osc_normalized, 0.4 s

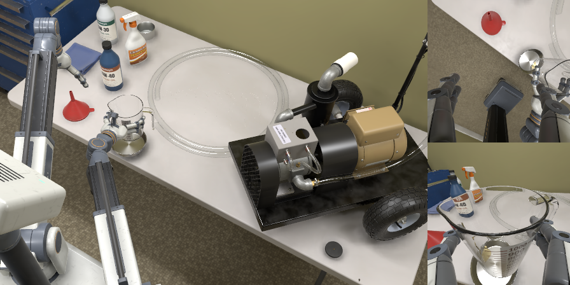R 669 325 206, 92 22 -34, 23 -97 1, 112, tips 0 -69 146, 12 61 147, -12 60 147. L 580 515 356, 0 0 -100, 54 -84 0, 126, tips 0 75 145, 12 -74 147, -12 -74 147. Camera -203 -505 1554, 55 29 -79, 50 -86 4

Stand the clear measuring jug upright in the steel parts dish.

[-0.005, 0.079, -0.210, -0.001, -0.002, 0.010, -0.55, 0.000, 0.000, 0.000, 0.000, 0.000, 0.000, 0.000, 0.000, 0.000, 0.000, 0.000, 0.000, 0.000, 0.000, 0.000, -1.00, 0.000, 0.000, 0.000, 0.000, 0.000, 0.000, 0.000, 0.000, 0.000]
